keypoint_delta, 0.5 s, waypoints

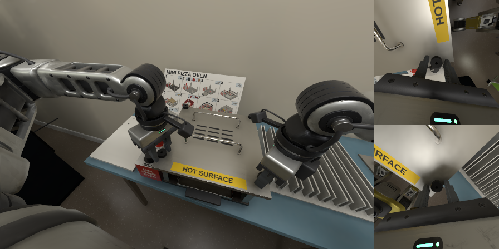R 196 308 144, 0 100 0, 78 0 62, 37. L -75 307 218, 0 100 1, -66 1 -75, 37. Base. Head 20 42. Camera 1345, 0 67 74, 100 0 0

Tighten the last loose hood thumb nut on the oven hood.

R500500500531500521470500479 L500500500526500526474501474 B500500500 E499500
